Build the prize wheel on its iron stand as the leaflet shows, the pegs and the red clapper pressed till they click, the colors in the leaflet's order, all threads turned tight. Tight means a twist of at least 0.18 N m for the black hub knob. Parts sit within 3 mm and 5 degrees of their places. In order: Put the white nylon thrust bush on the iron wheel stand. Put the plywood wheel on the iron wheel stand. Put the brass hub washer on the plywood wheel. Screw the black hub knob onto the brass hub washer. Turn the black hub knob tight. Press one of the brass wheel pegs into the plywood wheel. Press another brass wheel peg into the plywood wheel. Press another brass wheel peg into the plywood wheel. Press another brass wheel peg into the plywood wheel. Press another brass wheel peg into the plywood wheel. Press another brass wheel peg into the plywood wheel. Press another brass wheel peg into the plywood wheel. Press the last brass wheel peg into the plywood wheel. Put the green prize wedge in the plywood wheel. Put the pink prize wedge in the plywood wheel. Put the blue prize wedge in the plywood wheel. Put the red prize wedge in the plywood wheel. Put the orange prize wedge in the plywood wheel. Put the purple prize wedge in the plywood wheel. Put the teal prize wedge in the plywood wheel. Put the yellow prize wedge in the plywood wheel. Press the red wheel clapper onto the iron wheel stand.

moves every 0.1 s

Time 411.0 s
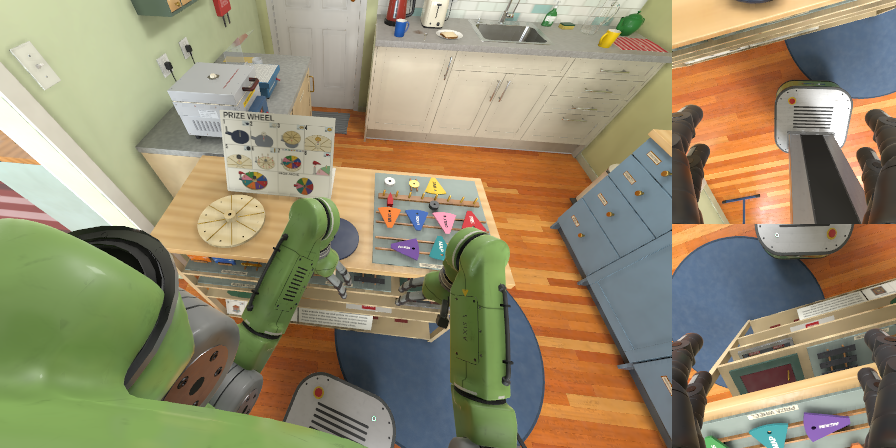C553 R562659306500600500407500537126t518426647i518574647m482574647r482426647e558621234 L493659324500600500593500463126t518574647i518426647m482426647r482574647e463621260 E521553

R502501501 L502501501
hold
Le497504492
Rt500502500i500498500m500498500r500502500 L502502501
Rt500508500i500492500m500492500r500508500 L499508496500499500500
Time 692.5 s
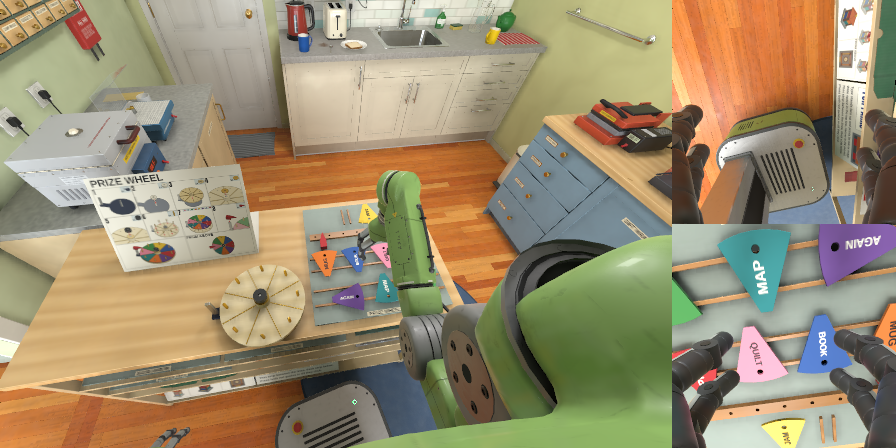C551 R540664353499600500400499496081t519451647i518549647m482548647r482452647e550620280 L398735231500600500496500600126t518574647i518426647m482426647r482574647e477650230 E480552

R557501507500492499500e505497499
R558502504500493499500e506495498
R558504500500494499500e506499496
R556507496500495499500e505502493
R549517491500497499500e502507487 Le483504502
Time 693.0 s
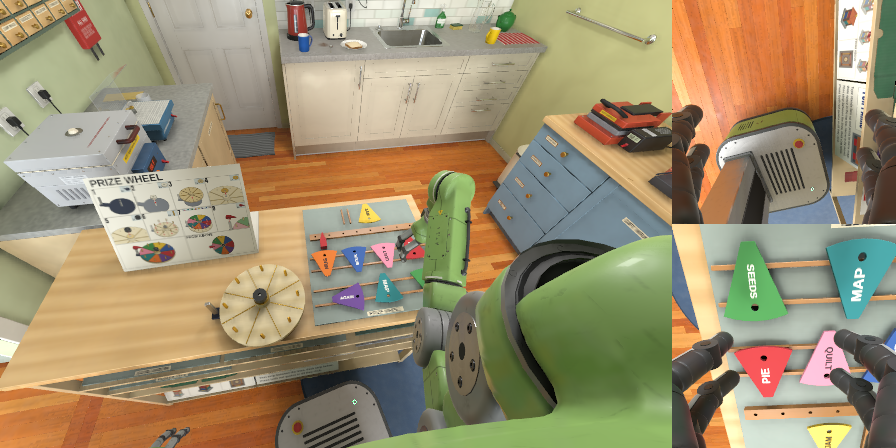C551 R566664353499600500401499486081t519451647i518549647m482548647r482452647e556621282 L398735231500600500496500600126t518574647i518426647m482426647r482574647e477650230 E480552

R539525487500498499500e498506481
R523528487
R509524490
R502515495
hold
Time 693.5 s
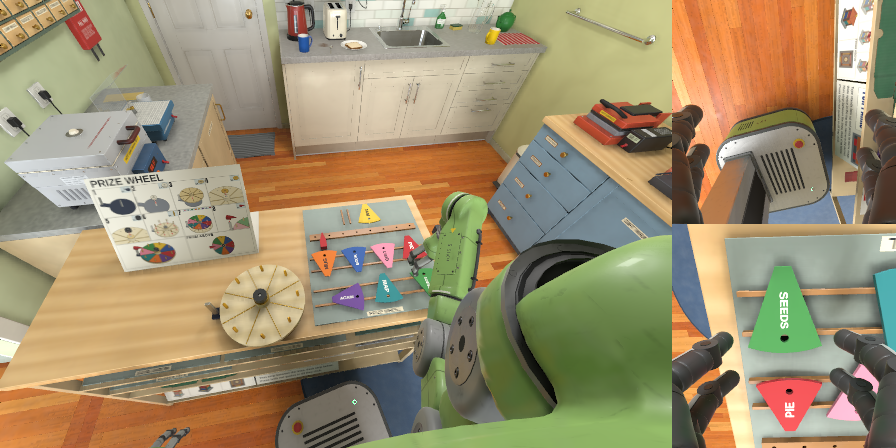C551 R576675348499600500401500484081t519451647i518549647m482548647r482452647e557625278 L398735231500600500496500600126t518574647i518426647m482426647r482574647e477651230 E480552

hold
hold
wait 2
R501503501
hold
R501503501
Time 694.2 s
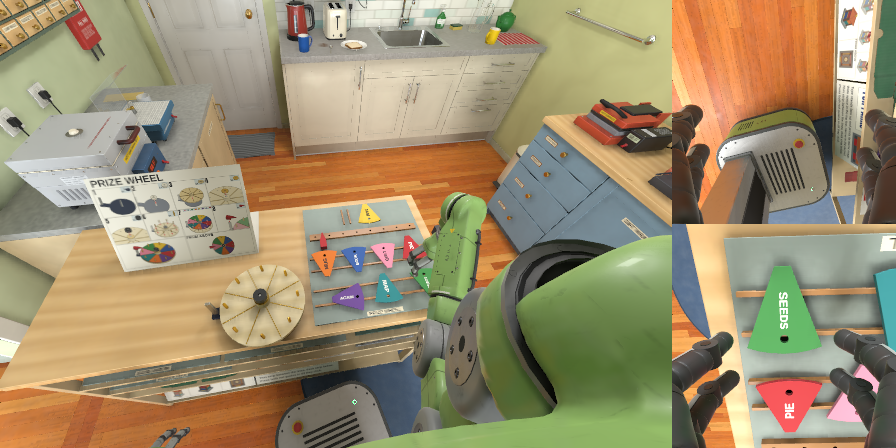C551 R576675347500600500401500484081t519451647i518549647m482548647r482452647e557625278 L398735231500600500496500600126t518574647i518426647m482426647r482574647e477650230 E480552

hold
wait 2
R501513502
R501524502
R501527502
R502523501
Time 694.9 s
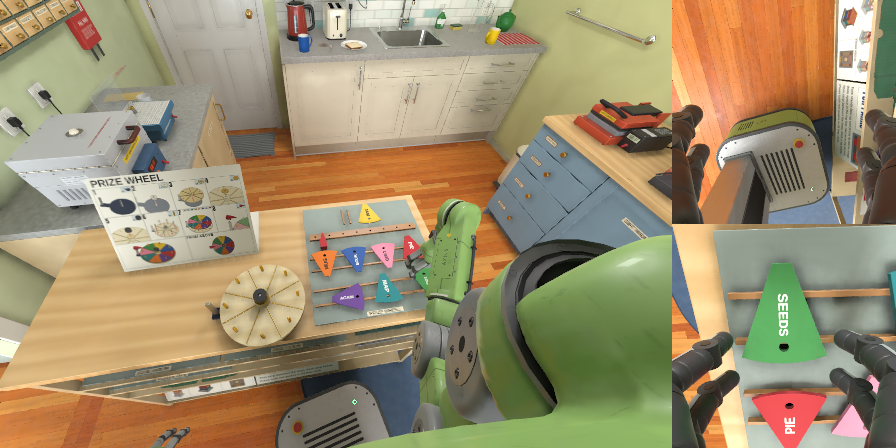C551 R576682348500600500401500484081t519451647i518549647m482548647r482452647e557628278 L398735231500600500496500600126t518574647i518426647m482426647r482574647e477650230 E480552

R501519501
R501514501
R501509501
hold
hold
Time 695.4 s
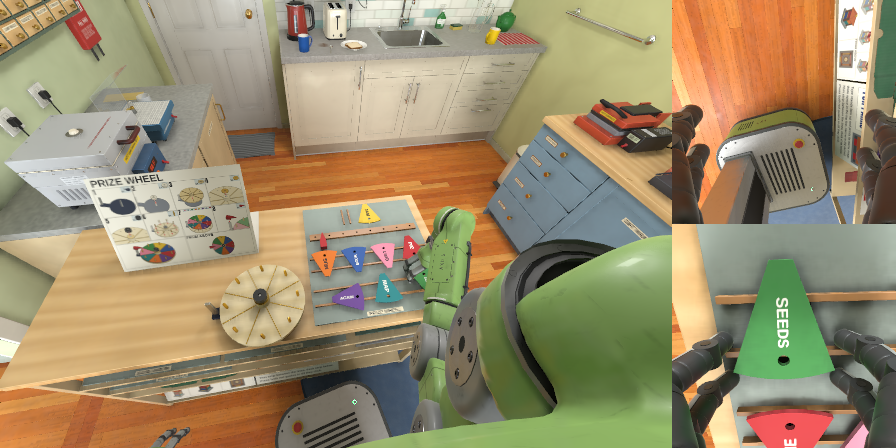C551 R576688348500600500401500484081t519451647i518549647m482548647r482452647e557631277 L398735231500600500496500600126t518574647i518426647m482426647r482574647e477650230 E480552

Rt500503500i500498500m500497500r500502500
Rt500509500i500492500m500492500r500508500
Rt500512500i500489500m500488500r500511500
Rt500510500i500489500m500488500r500511500
Rt500510500i500488500m500488500r500512500
Rt500499500i500501500m500488500r500512500
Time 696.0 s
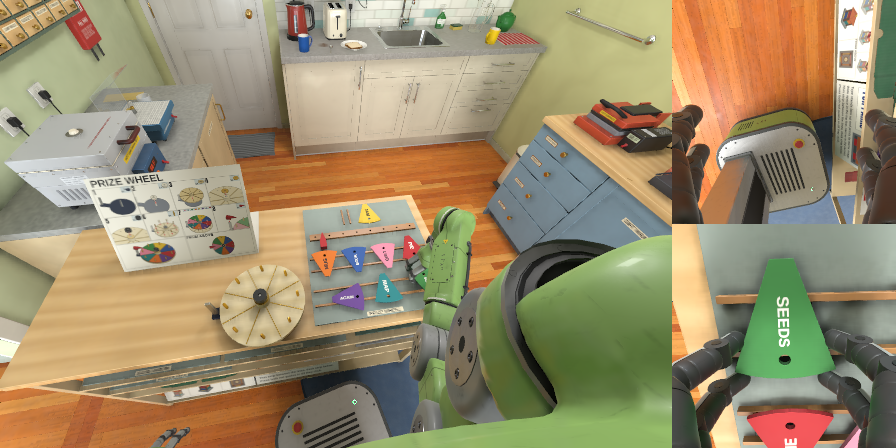C551 R576688348500600500401500484063t519461647i518540647m482537647r482462647e556631277 L398735231500600500496500600126t518574647i518426647m482426647r482574647e477650230 E480552

Rt500501499i500498499m500499499r500501499
Rt499507498i500489498m500494498r500505498
Rt499515497i500479496m500490497r500510497
Rt500517497i500476496m500484497r500516497
Rm500486497r500514497
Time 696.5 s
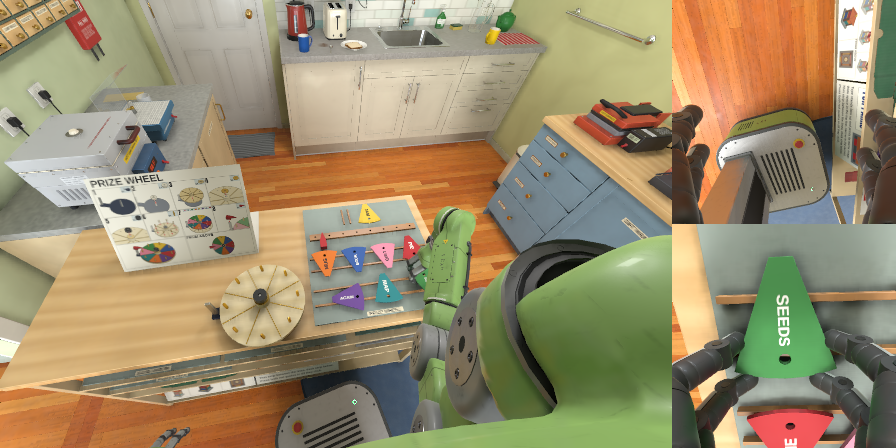C551 R576688348500600500401500484061t519462646i518540646m482528645r482471645e556631277 L398735231500600500496500600126t518574647i518426647m482426647r482574647e477650230 E480552

Rt500518497i500474495
Rt499517497i500476495m500495499r500505499
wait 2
R501497501
R501491501
R501480502
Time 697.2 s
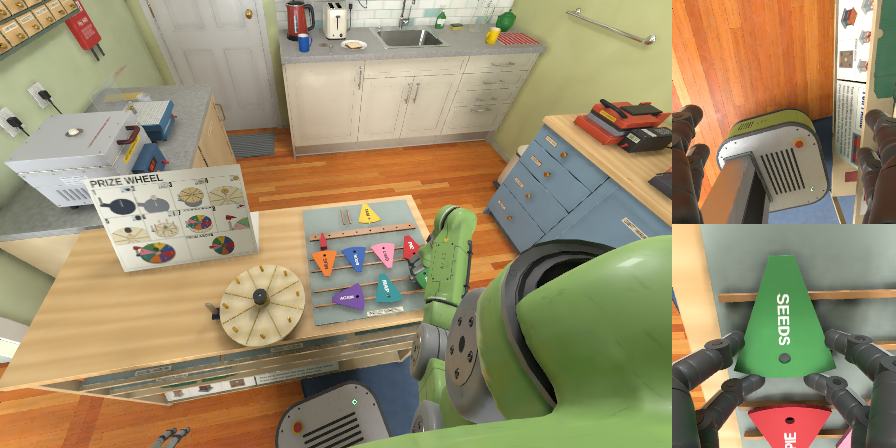C551 R576686348500600500401500484061t519462646i518539646m482525645r482475645e556630277 L398735231500600500496500600126t518574647i518426647m482426647r482574647e477650230 E480552

R499471503
R490463508
R478462512499499500500
R464468513499497500500
R454479511500495501500
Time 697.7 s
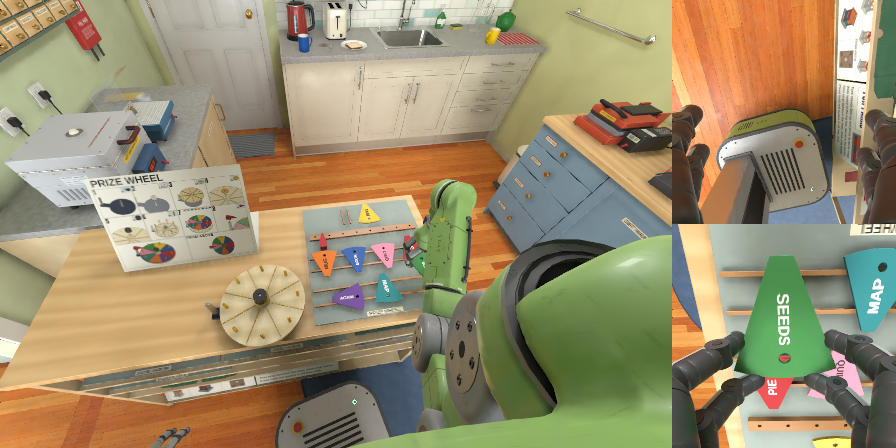C551 R567667352500600500402500482061t519462646i518539646m482525645r482475645e556623280 L398735231500600500496500600126t518574647i518426647m482426647r482574647e477651230 E480552

R449490506500493501500
R446496503500491501500
R446499500500490501500
R446501498499489501500e486496496
R446501495499489501500e486496496
